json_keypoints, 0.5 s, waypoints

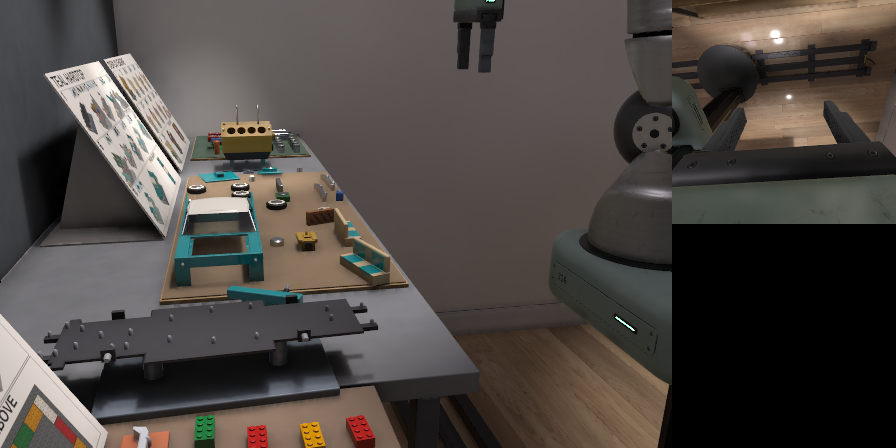R 133 -407 268, 0 0 -100, 0 -100 0, 92. Base. Camera 581 687 323, -17 -94 -30, -98 17 0
{"arm": {"points": [132.5, -406.5, 387.6, 132.6, -350.6, 267.6, 132.5, -462.6, 267.6]}, "base": [0.0, 0.0, 0.000]}

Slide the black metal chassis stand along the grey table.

{"arm": {"points": [239.5, -240.1, 348.5, 239.1, -184.4, 228.3, 240.1, -296.4, 228.6]}}
